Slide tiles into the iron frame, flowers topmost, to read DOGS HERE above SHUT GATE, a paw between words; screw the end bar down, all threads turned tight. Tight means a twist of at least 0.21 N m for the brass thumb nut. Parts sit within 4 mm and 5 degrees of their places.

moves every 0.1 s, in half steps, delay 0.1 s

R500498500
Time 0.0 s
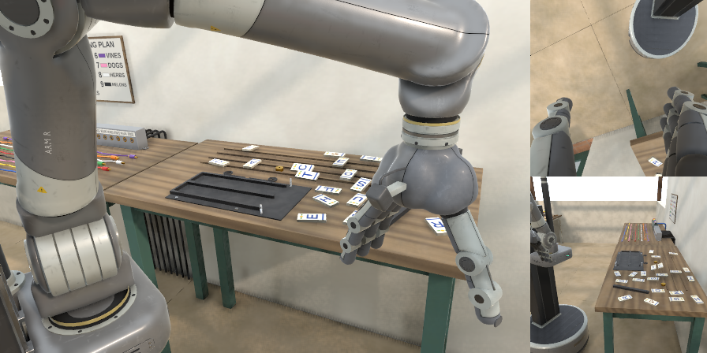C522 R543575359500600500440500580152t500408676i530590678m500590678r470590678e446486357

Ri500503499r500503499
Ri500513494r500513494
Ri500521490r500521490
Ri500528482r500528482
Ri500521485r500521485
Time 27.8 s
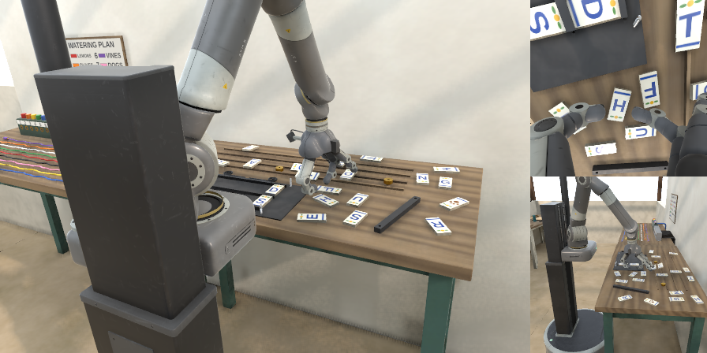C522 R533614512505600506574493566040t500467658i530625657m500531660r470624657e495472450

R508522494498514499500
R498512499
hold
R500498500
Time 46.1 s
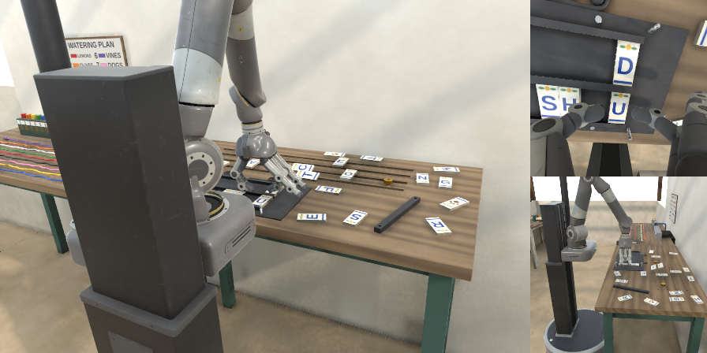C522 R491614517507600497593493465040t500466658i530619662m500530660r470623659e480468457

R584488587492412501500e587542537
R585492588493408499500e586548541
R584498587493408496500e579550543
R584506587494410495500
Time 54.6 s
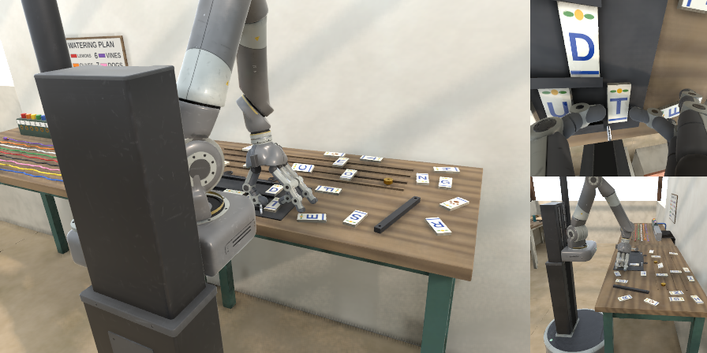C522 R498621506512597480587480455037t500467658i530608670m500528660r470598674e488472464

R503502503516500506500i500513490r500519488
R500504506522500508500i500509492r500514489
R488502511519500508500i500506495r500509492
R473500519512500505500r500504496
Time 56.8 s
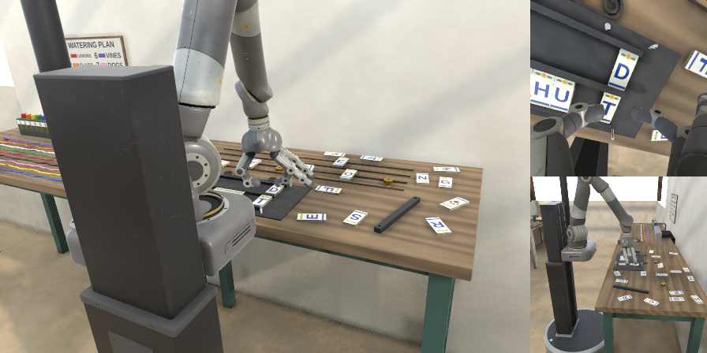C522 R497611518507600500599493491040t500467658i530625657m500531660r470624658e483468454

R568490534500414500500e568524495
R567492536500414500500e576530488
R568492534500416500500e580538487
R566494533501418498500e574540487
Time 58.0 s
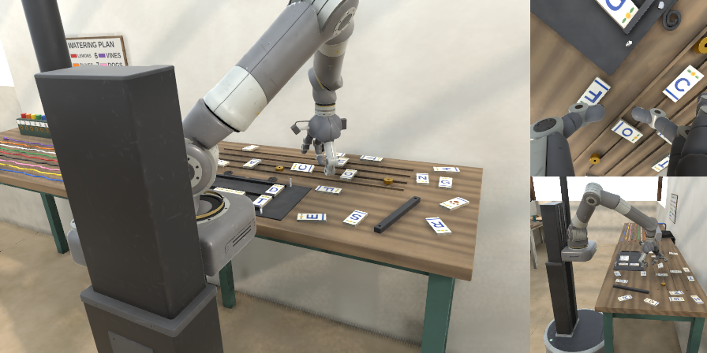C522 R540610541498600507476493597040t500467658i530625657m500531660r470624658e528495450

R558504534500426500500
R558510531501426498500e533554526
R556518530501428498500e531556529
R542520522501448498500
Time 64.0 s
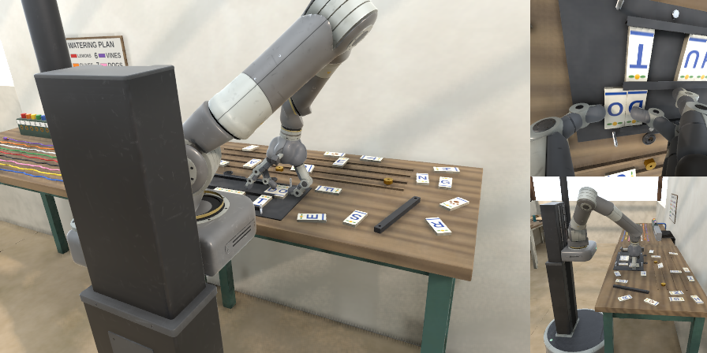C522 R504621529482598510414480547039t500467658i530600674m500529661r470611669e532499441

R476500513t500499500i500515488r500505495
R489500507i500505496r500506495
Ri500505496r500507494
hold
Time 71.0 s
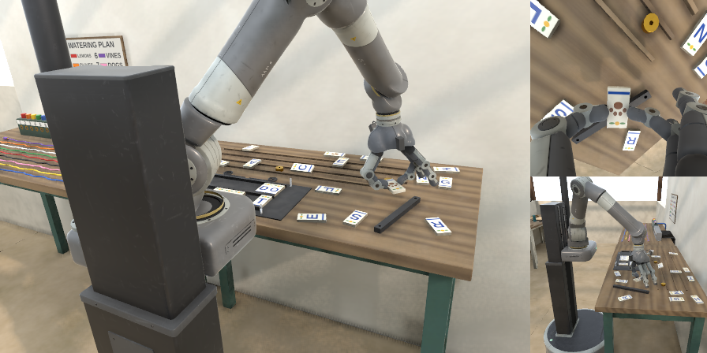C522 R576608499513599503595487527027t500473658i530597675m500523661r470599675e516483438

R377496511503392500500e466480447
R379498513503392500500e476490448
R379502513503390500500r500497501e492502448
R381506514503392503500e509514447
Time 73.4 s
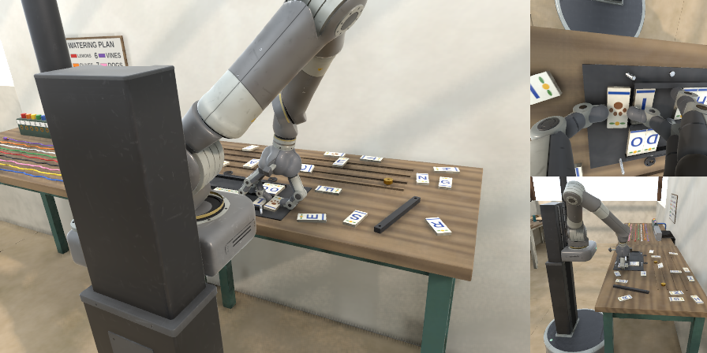C522 R499621508482598510414479546027t500472658i530595676m500523661r470595676e525491425

R476498513t500494500i500509496m500507500r500508496
R465498520i500519490r500518490
R458498522t500497501i500520489r500520488
R463498519t500498501i500517488r500518488
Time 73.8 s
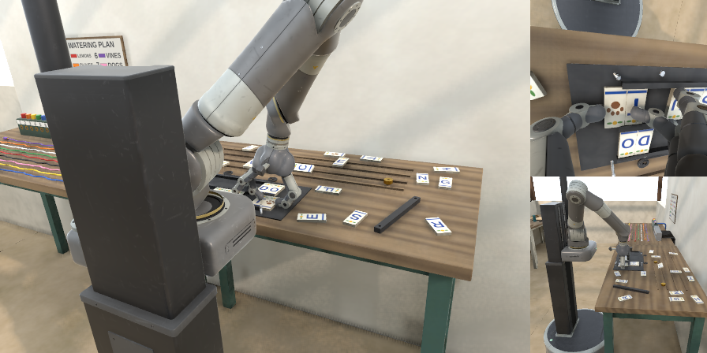C522 R494621511482598510414479547039t500467658i530602673m500529661r470602673e524490430

R476498513i500512490m500500499r500514490
Ri500509492r500510492
Ri500507494
R500500500i500504497
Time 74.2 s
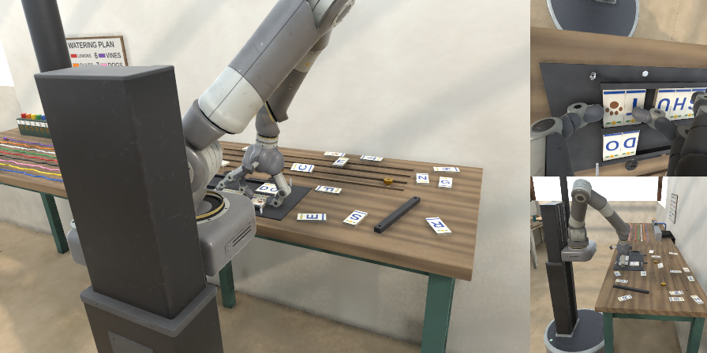C522 R488621514482598510414480547042t500465658i530620660m500530660r470622659e523489435

hold
Rr500501499
Rt500501500
R500496500
R500486500
R499474504500502500500
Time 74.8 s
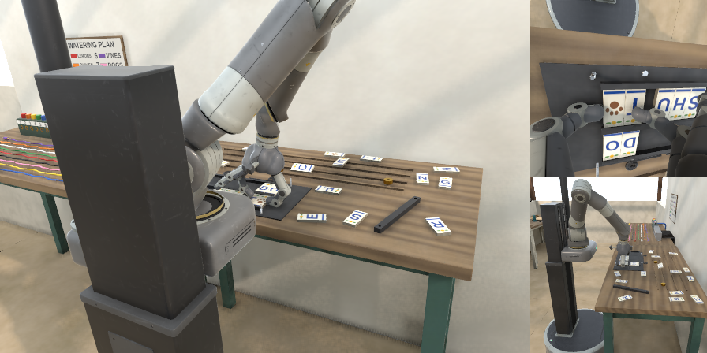C522 R488621514482598510414480547041t500466658i530624657m500530660r470624657e523489435

R492462519500510500500
R484458537498522499500t500501500
R471466562498538499500
R460478584497550497500e461472583
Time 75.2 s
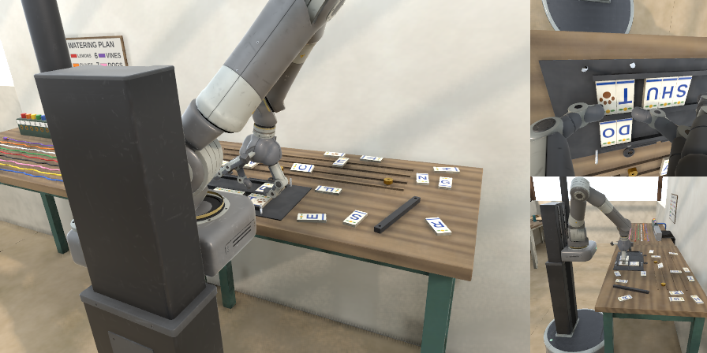C522 R486614518483598511418480554041t500466658i530624657m500530660r470625657e519486435

R458486593497554497500e478492594
R458488593498554496500e500514589
R459490588498552499500e511530588
R459490591498552499500e497526590
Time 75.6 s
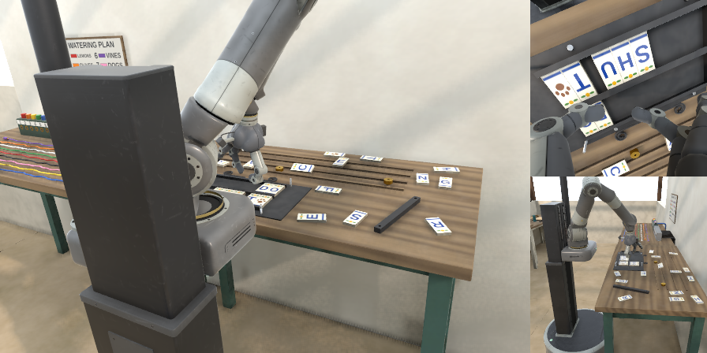C522 R478610538491599513446484582040t500467658i530624657m500530660r470625657e515484454

R460494590497552497500e472514592
R459496588497552497500e459510591
R460498590498552499500e456514589
R462502591498554499500e456522589
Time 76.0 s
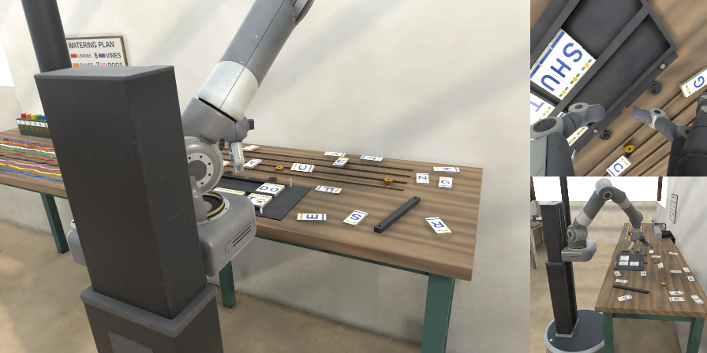C522 R469609558498599513483487598040t500467658i530624657m500530660r470625657e510488475

R459506594497556500500
R455506599497558500500
R454508603497560500500
R457512597499556502500
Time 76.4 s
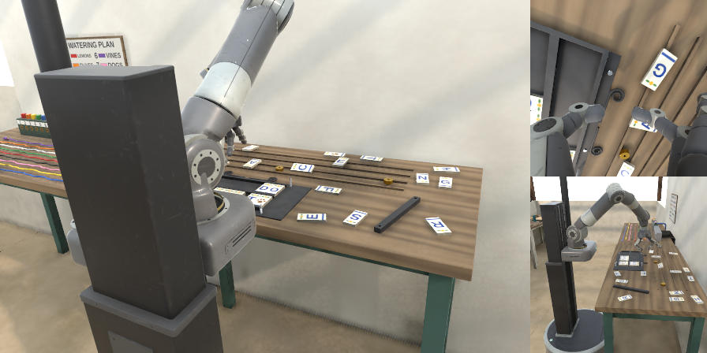C522 R460610579503600509526491596040t500467658i530624657m500530660r470625657e499495496

R463518584499548502500e455556572
R476520559500534500500e469548552
R490520531500518500500
R498512512503506500500
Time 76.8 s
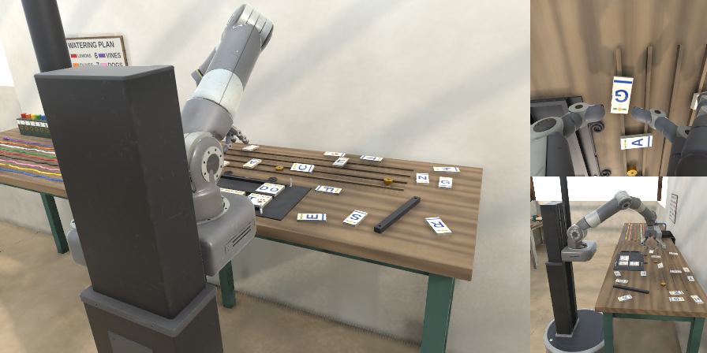C522 R451614597504600505559494580040t500467658i530624657m500530660r470625657e489507512

R500504503
hold
hold
hold
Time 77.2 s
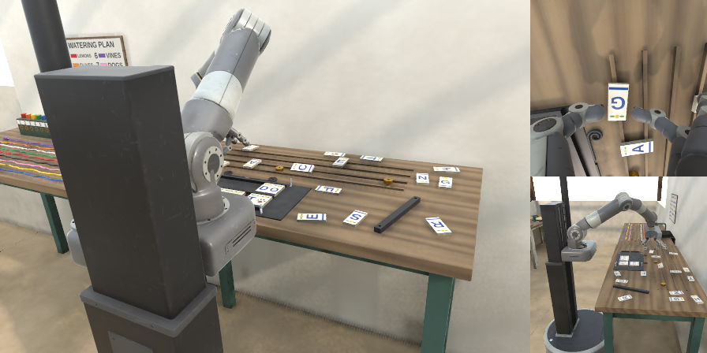C522 R451616599505600506561493579040t500467658i530624657m500530660r470625657e488508513

R500508500
R499518502
R499522502
R499520502
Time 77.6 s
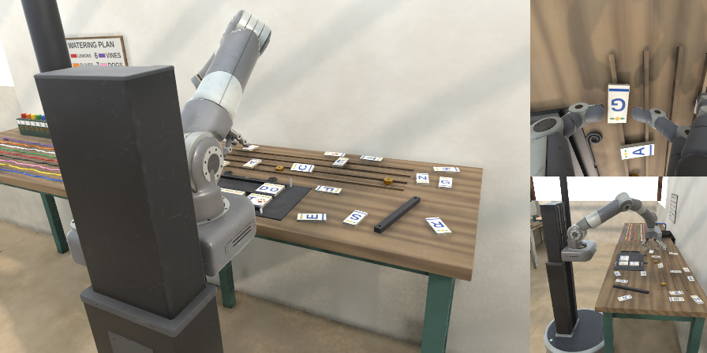C522 R451619599505600506561493579040t500467658i530624657m500530660r470625657e488509514

R498512499
hold
hold
hold
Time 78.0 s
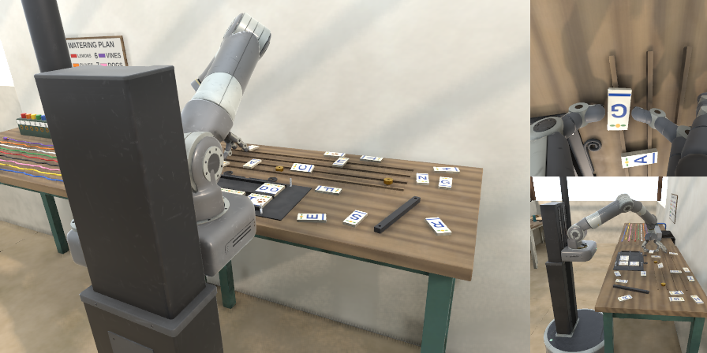C522 R450622599505600506561492579040t500467658i530624657m500530660r470625657e488511515

hold
Rt500506500m500495500
hold
Rm500495500
Rt500504500m500495500
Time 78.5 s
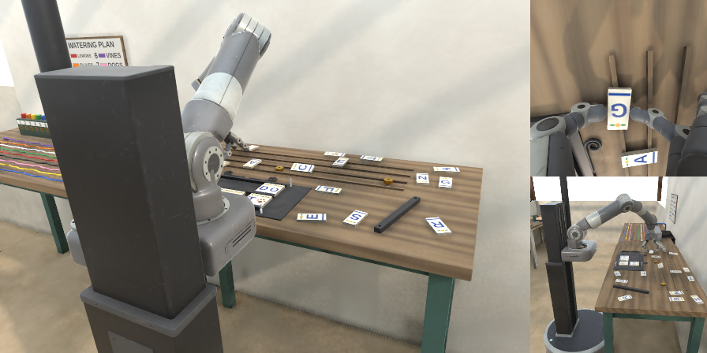C522 R450622599505600506561492579032t500471658i530624657m500527660r470625657e488510515

Rm500495500
Rt500498499m500499499
R500498500t500500498i500497503m500497498r500497503
Rt500501498i500493506m500496498r500493506
R500494500t500503499i500493506m500495499r500493506
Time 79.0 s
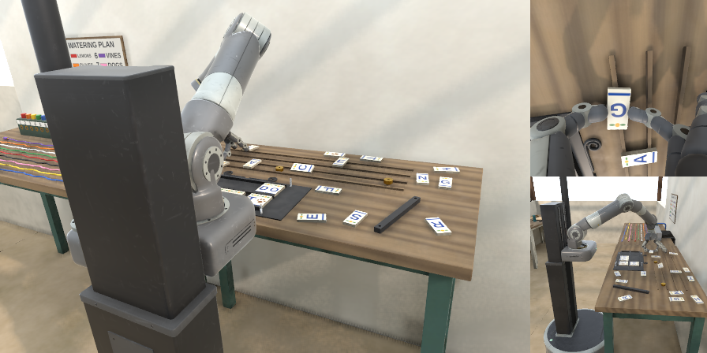C522 R450621599505600506561492579029t500471658i530624658m500524659r470624658e488510515

R500486500i500492506r500492506
R501470496500498500500i500492506m500496499r500492506
R508454488500494500500t500504499i500492506m500494498r500492506
R517450467500482500500i500492505r500492505
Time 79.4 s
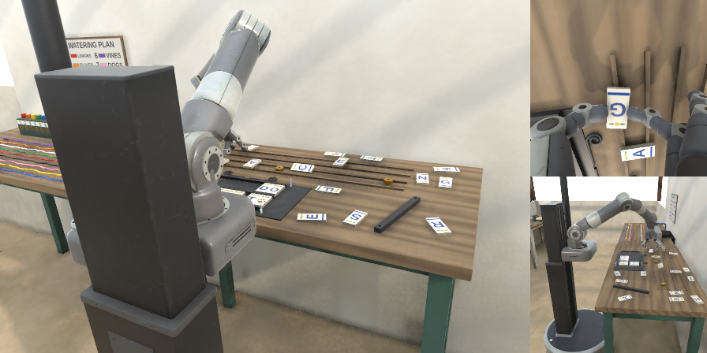C522 R451617598505600506560493580027t500472658i530614666m500523660r470614665e488509514

R533462439501466498500i500492505r500492505e542454444
R546474415504456498500i500492505r500492505e558448426
R555482402503448500500i500492505r500492505
R556488398503444500500i500492504r500492505
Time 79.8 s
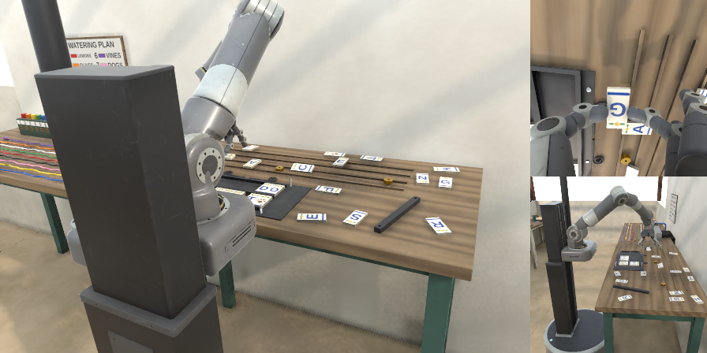C522 R458610584504599510536490593027t500472658i530605672m500523660r470605671e496498501

R554492399503446500500
R552492402501450498500e534460405
R551492407500450500500i500496501e511456407
R549494408502450501500e491450408
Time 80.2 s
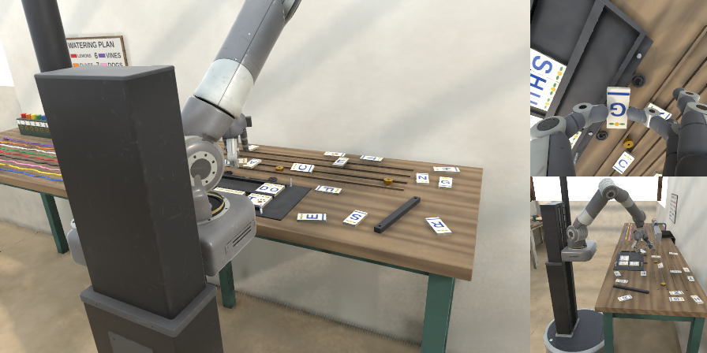C522 R470608562500599514495486599027t500472658i530598675m500523660r470598675e505487480

R551498409502450501500e480452412
R551500409502452501500e479460419
R551504412502454501500e483470425
R549504415502454504500e487478431
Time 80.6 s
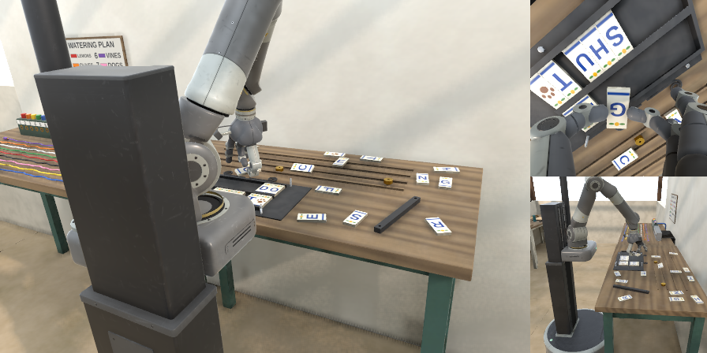C522 R481608541494599515458484590027t500472658i530594676m500523660r470598675e502477459

R547504417502454504500e488484437
R546504418502456501500e491488443
R545506420502456501500e493494449
R545512423500456503500e506502453
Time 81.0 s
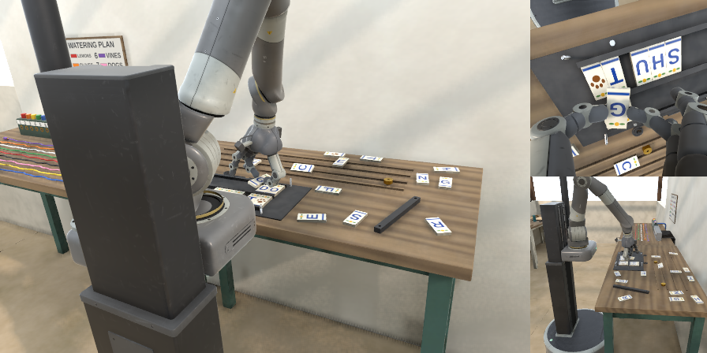C522 R491610523487598514431481569027t500472658i530594676m500523660r470598675e499472444

R542520426500458503500e530516452
R531532442499468502500
R517542467499482502500
R506536490498492499500
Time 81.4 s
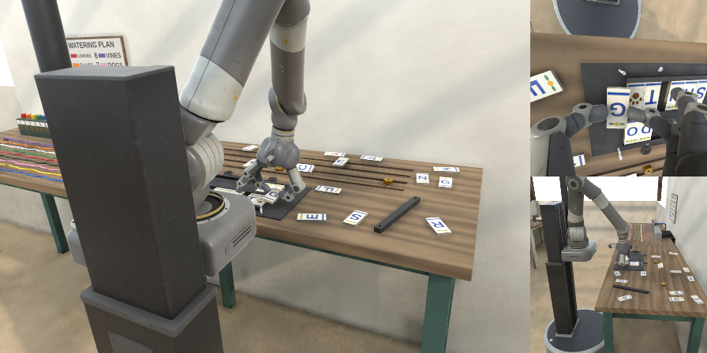C522 R499616508482598511415479548027t500472658i530594676m500523660r470598676e504475434

R501522498
R500508500
R500500500
hold
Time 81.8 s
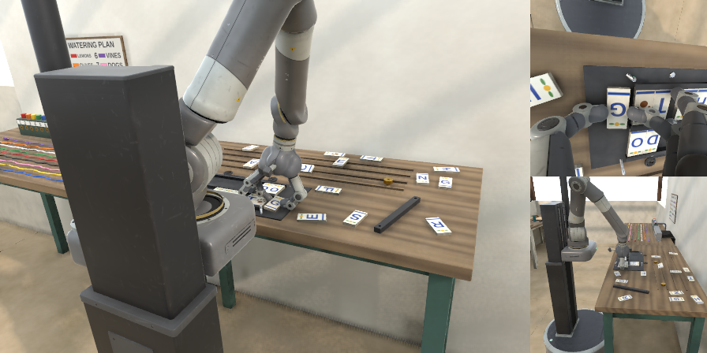C522 R499621507482598510414479547027t500472658i530594676m500523660r470598676e508477437

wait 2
Rt500503499m500495498
R499498502t500501500m500499500
R496498502t500499500m500501500
R492498503t500497500m500503500
R485498508t500496500m500504500
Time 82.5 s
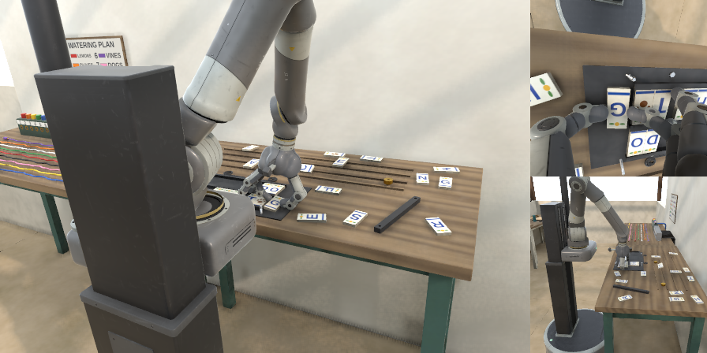C522 R499621508482598510414480547027t500472658i530594676m500523660r470598676e508477437

R476498513t500494500i500510495m500507500r500509495
R463498519i500516491r500515491
R458498522t500496501i500522488r500519487
R465498520i500516490r500517487
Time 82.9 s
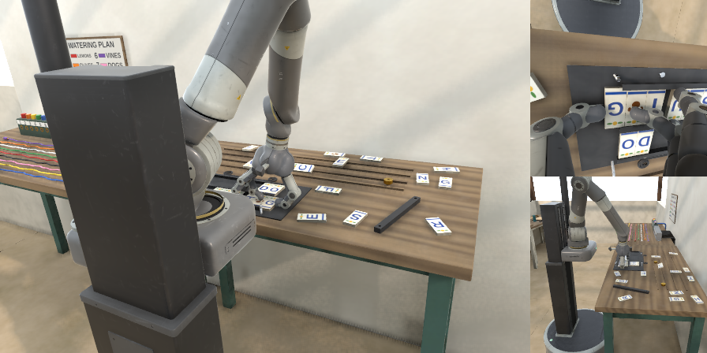C522 R493621510482598510414480547038t500467658i530602672m500529660r470605672e506477441

R476498513i500512492r500512491
R488498505t500499500i500507494r500508493
R496500502i500508493
Ri500508493r500501499
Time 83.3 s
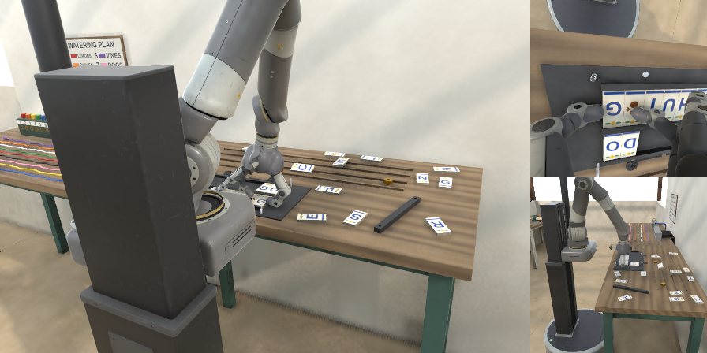C522 R488621514483598510414480547042t500465658i530617663m500530660r470623658e505476445

Rt500501500i500505496
Ri500504496r500503497
Ri500501499r500505496
R500496500i500501499
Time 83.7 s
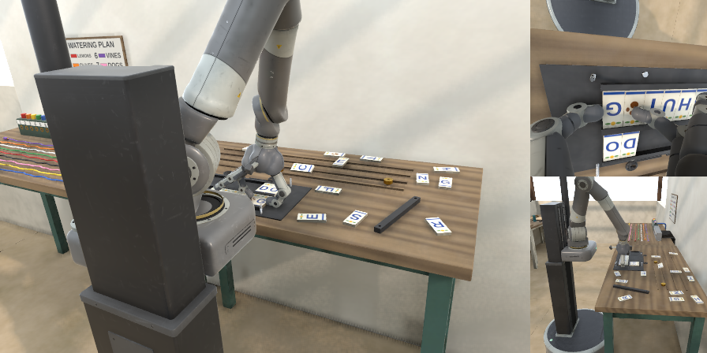C522 R488621514482598510414480547042t500465658i530624658m500530660r470621660e505476445

R500486500t500502501
R500474503500502500500t500502500
R500462513500516500500
R496458526500534500500
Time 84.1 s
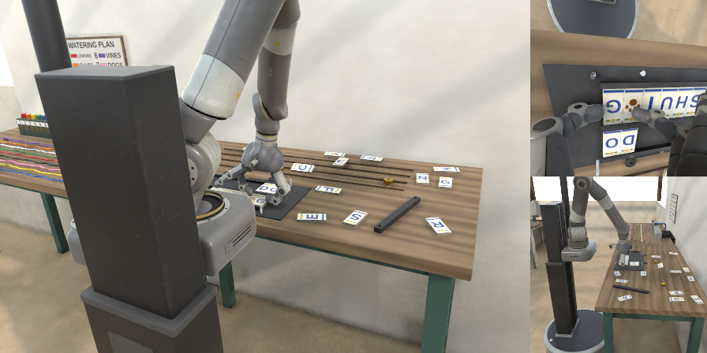C522 R488618514482598510414480547041t500466658i530625657m500530660r470623658e503475443

R493468542498552499500
R491480553498564499500
R492488556498566499500
R494490553498564499500
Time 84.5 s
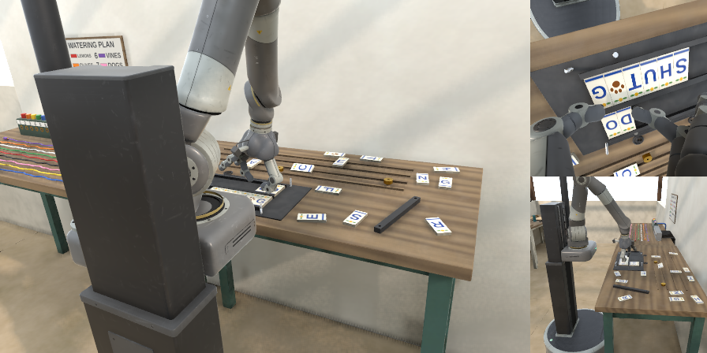C522 R487612523488598515437481576040t500467658i530625657m500530660r470623658e492470446

R495492549498560499500
R494494547498558499500
R493494549498560499500
R494492550497562500500
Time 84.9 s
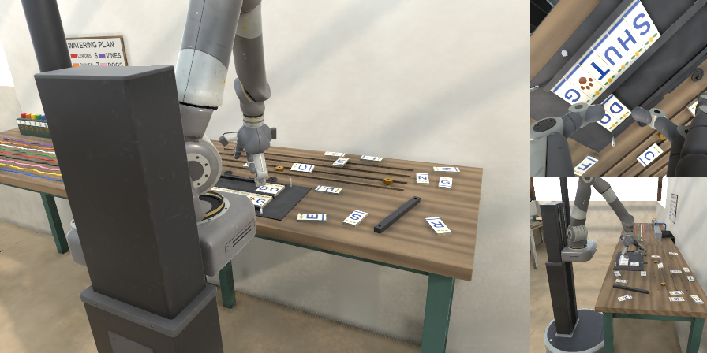C522 R486610534496599516479483596040t500467658i530625657m500530660r470623658e484469456

R493492552497562500500
R493492554498566499500
R492494562498572499500
R491496566499578502500
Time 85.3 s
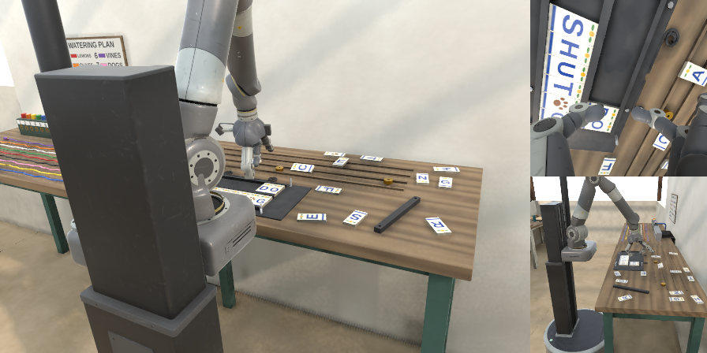C522 R484609546504599514528486595040t500467658i530625657m500530660r470623658e480470466

R493500570499584502500e498528567
R492504574499588502500
R491506579497594503500
R491506582499598504500
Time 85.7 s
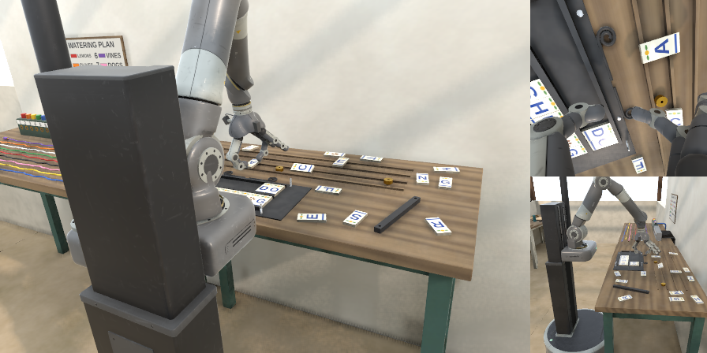C522 R483610561509599507580488559040t500467658i530625657m500530660r470623658e479476481

R491506582500598503500
R492506580500596503500
R492512572503586503500
R495518559503570503500
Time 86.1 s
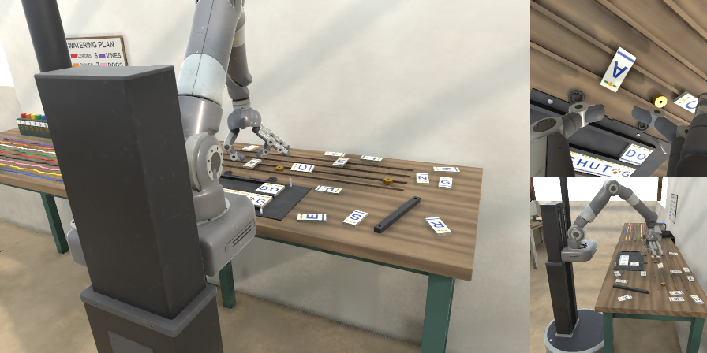C522 R481611579508600498599491488040t500467658i530625657m500530660r470623658e475487498

R499518536502544501500e500532534
R499518517503520500500
R499510504503506500500
hold
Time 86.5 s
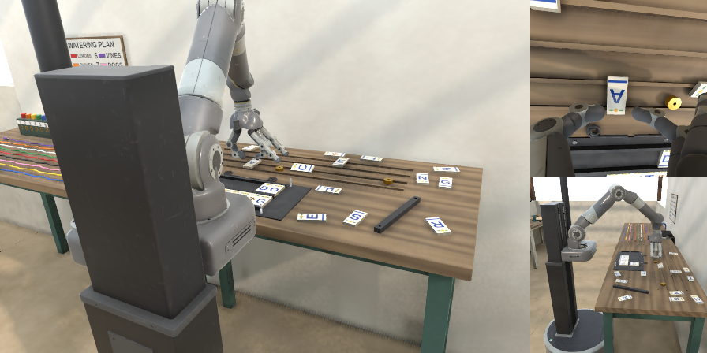C522 R480616588506600496588493452040t500467658i530625657m500530660r470623658e474494507

hold
hold
hold
R500508500
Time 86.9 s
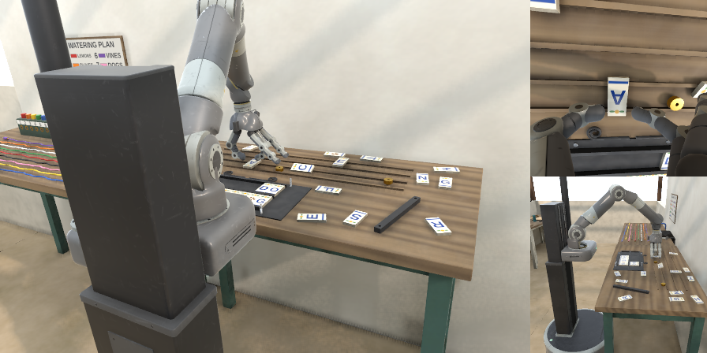C522 R480616588506600497588493452040t500467658i530625657m500530660r470623658e474494507

R502518501
R502522501
R500520500
R500510500
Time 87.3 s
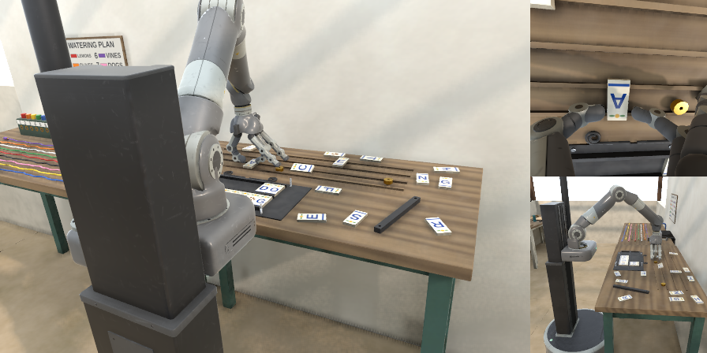C522 R480620588506600497588493452040t500467658i530625657m500530660r470623658e474496508

hold
hold
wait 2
Rt500505500m500495500r500501499
hold
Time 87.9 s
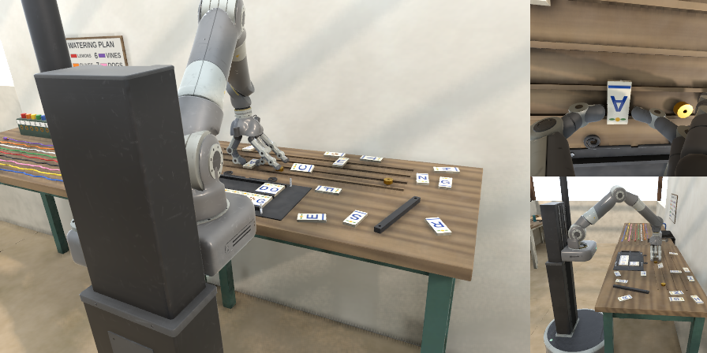C522 R480621588506600497588493452040t500467658i530625657m500530660r470623658e474496509

Rt500505500m500495500
Rt500504500m500495500r500502498
Rm500495500
Rt500503500m500495500
Rt500499499i500499501m500498499r500502498
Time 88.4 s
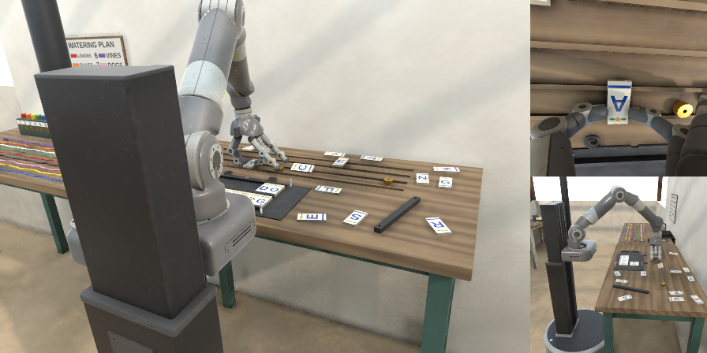C522 R480621588506600497588493452029t500472658i530625657m500524661r470622659e474496509

Rt500501498i500494505m500495497r500499501
R500496500i500493506r500496504
R500486500t500504499i500493506m500495498r500494505
R501470496500494500500i500492506r500494505
R502454488500488500500t500504499i500492506m500495499r500494505
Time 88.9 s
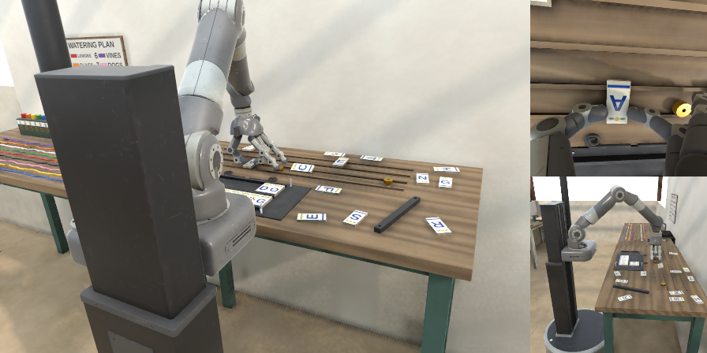C522 R480620588506600497588493452027t500472658i530619662m500522659r470618663e474496508

R506452471498468499500t500504498i500492506m500494498r500494504
R513462448497440497500i500492505r500494504
R518474429500420497500t500504498i500492505m500493497r500495503
R523484417501406496500r500493504e525450424
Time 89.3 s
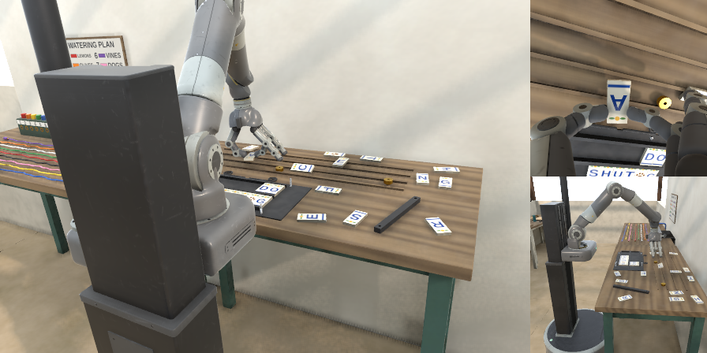C522 R481611582508600498597492477027t500472658i530610669m500523660r470611668e475488500

R524488410500400494500i500494503r500493504
R523490412498400496500i500494503r500493504
R522490416500406497500r500494503
R521492423501414498500i500495502r500495503
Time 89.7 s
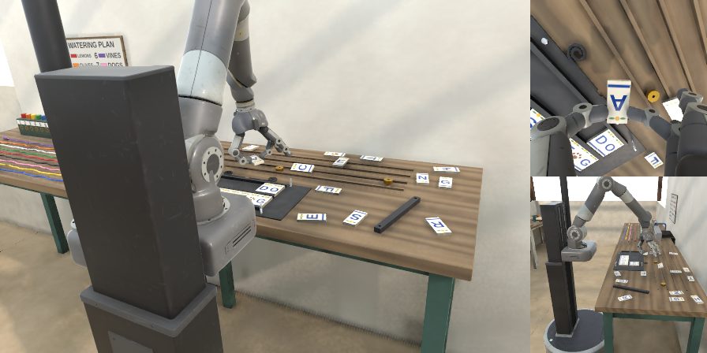C522 R487609563510599506586488550027t500472658i530602673m500523660r470604672e479477482

R520494430501420498500
R519498435501426498500i500496502r500496502
R518500439501430498500i500497501r500498500
R518500442501432498500e519490450
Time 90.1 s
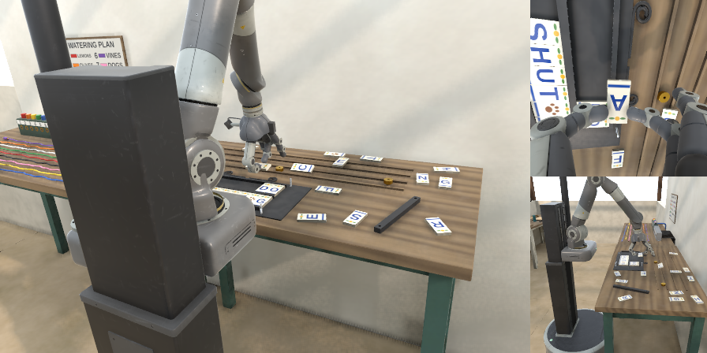C522 R491608547506599514539485591027t500472658i530597675m500523660r470599675e481471466

R517502446502436501500r500498500
R517504446502438501500
R516504448502440501500
R516502448502440501500
